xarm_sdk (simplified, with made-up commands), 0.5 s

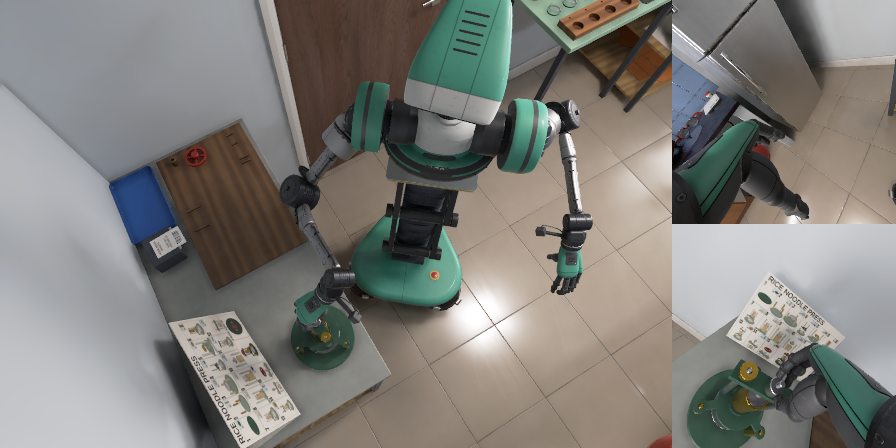R 539 -278 285, -1 -1 -100, 69 -73 0, 16, tips 11 31 124, 23 65 125, 6 59 123, -10 42 56, -22 42 51. L 225 441 121, -1 -1 -100, -98 -18 1, 96, tips 15 12 123, 21 -101 126, 4 -106 126, -13 -107 122, -28 -104 102. Base. Camera 767 -99 1609, -37 -12 -92, -19 98 -5
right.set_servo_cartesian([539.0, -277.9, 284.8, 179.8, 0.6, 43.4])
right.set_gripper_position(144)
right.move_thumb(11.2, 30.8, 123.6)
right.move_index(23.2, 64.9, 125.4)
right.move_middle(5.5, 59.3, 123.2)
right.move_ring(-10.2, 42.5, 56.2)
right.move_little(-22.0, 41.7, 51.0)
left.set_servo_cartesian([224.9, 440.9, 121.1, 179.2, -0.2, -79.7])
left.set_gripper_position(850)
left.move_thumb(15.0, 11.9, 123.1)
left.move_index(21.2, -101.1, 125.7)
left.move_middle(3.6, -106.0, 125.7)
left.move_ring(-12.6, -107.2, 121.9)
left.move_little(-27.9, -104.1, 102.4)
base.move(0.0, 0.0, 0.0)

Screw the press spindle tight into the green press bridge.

right.set_servo_cartesian([541.7, -274.9, 285.4, 179.8, 0.5, 59.4])
right.set_gripper_position(213)
right.move_thumb(8.8, 26.3, 124.0)
right.move_index(23.8, 67.5, 125.5)
right.move_middle(5.5, 64.6, 124.4)
right.move_ring(-10.7, 42.2, 56.0)
right.move_little(-21.6, 41.7, 50.9)
left.set_servo_cartesian([225.8, 441.1, 120.7, 179.1, -0.2, -79.7])
left.move_thumb(15.0, 12.0, 123.5)
left.move_index(21.3, -104.9, 124.7)
left.move_middle(3.7, -106.2, 125.7)
left.move_little(-27.8, -104.4, 102.5)
